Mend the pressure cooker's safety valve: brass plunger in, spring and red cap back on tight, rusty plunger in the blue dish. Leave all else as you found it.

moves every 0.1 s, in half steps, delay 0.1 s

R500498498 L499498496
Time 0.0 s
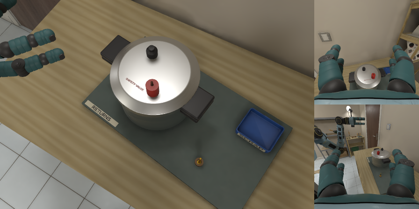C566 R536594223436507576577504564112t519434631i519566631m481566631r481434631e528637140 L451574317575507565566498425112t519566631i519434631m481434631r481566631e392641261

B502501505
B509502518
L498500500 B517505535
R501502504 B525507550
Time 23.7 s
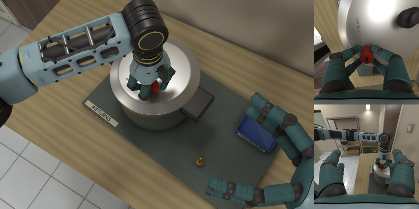C566 R522593277414507551551504586112t519434631i519566631m481566631r481434631e542637196 L489651330500600500573501568020t518517631i519482631m481482631r481518631e420599297

hold
Lt500495500i500505500m500505500r500495500
Lt501500500i500505500m500505500r500495500
Li500501500m500505500r500495500
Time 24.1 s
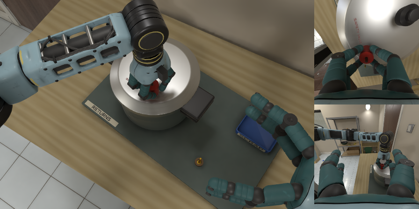C566 R522593277414507551551504586112t519434631i519566631m481566631r481434631e542637196 L489651330500600500574500567012t518514632i519486631m481486631r481513631e420598297

Lm500500499r500495500
Lt500495498i500505498m500504498r500496498
Lt499492497i500511495m500510495r500491495
Lt499490497i500514494m500514495r500488494
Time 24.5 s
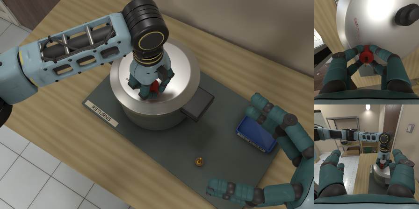C566 R522594277414507551551504586112t519434631i519566631m481566631r481434631e542637196 L489651330500600500574500567009t519512631i519487631m481489630r481510631e420599297

Lt500492497m500512495
Li500513495
Lr500489495
Lt499493497i500513495m500511495r500488495
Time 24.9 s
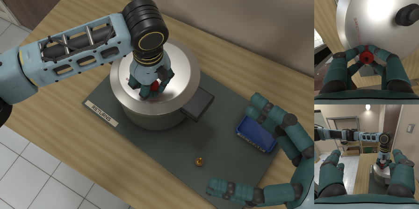C566 R522593277414507551551504586112t519434631i519566631m481566631r481434631e542637196 L489651330500600500574500567005t519510630i519489630m481491630r481510630e420599297

hold
Li500513494m500511495r500488494
L498498498500476500500t499493497i500514494m500512495r500487494
L498498498500434500500
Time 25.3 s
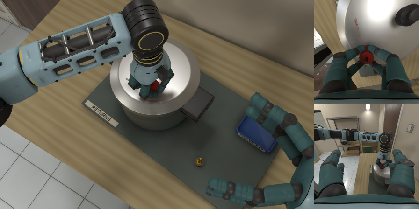C566 R522593277414507551551504586112t519434631i519566631m481566631r481434631e542637196 L489651330500600500572501569005t519510630i519489630m481491630r481509630e420599297

L498498498500392500500t499492497
L498496498502368500500i500515493m500513493r500486493
L498498498502358500500t500491496i500516492m500515493r500485493
L498496498500356500500
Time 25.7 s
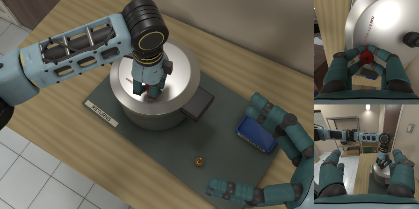C566 R522593277414507551551504586112t519434631i519566631m481566631r481434631e542637196 L489651330500600500515500599004t519510630i519490630m481492630r481509630e420600296

L496496498500356498500m500514493
L496496498500354500500e502504496
L496496496500354500500
L496496496500354500500
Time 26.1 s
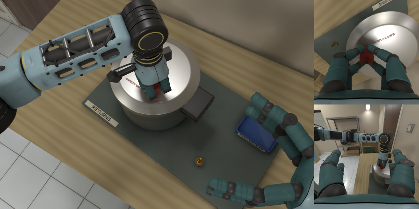C566 R522594277414507551551504586112t519434631i519566631m481566631r481434631e542637195 L489651330500600500438500578003t520509629i519490630m481492630r481509630e420602296

L496496496500356500500
L496496496500356500500
L496496496500354500500
L498496496500354500500e509506495
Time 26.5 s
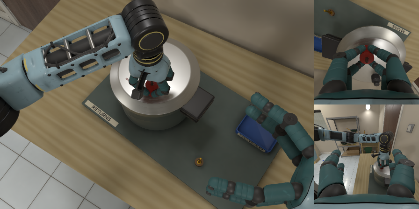C566 R522594277414507551551504586112t519434631i519566631m481566631r481434631e542637195 L489651330500600500400500508003t520509629i519490630m481492630r481509630e421604295

L498496496500354500500
L498496496500354498500
L498496496500354498500
L498496496500354500500
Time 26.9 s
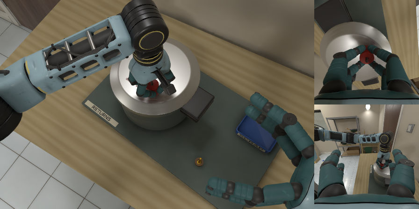C566 R522593277414507551551504586112t519434631i519566631m481566631r481434631e542637195 L489651330500600500426500433003t520509629i519490630m481492630r481509630e421605295

L498496496500356500500e509508495
L498496496500356500500
L498496496500356500500
L498496496500354500500
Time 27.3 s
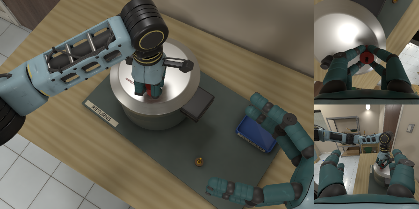C566 R522593277414507551551504586112t519434631i519566631m481566631r481434631e542637196 L489651330500600500498500400003t520509629i519490630m481492630r481509630e422607294

L498496496502354500500
L498496496502354500500e509510493
L500496496502354500500
L500496496500354500500
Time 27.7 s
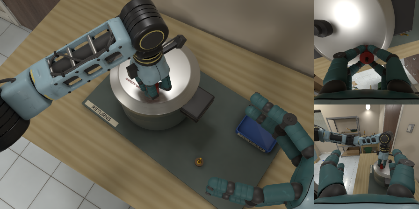C566 R522593277414507551551504586112t519434631i519566631m481566631r481434631e542637196 L489650330500600500572500431003t520509629i519490630m481492630r481509630e423610293

L500496496500354500500
L498496498500356500500
L498498498502378500500t499493497i500514493m500512494r500487493e509508493
L498498498502420500500t499499499i500505497m500503498r500496497
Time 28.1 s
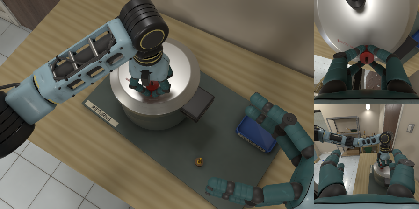C566 R522593277414507551551504586112t519434631i519566631m481566631r481434631e542637196 L489650329500600499600500503003t520509629i519490630m481492630r481509630e425612291

L498496498502458500500t499506501i500496500m500494501r500505500
Lt499508501i500492501m500491501r500509501
L498498498500520500500t499508501i500492501m500490501r500509501
L498498498500568500500t499506501i500493501m500491501r500508501
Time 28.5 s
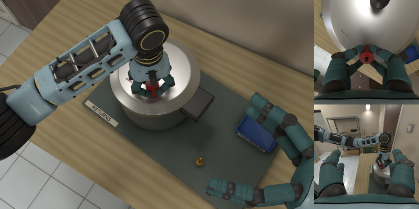C566 R522593277414507551551504586112t519434631i519566631m481566631r481434631e542637195 L489650329500600500598500518017t519517630i519484631m481484631r481516631e425612291

L498500498500610500500t500502501i500497501m500497501r500503501
L498498498500634500500i500500501r500500501
L498500498500642500500t500499500i500501500m500502500r500499500
L496498498500644500500
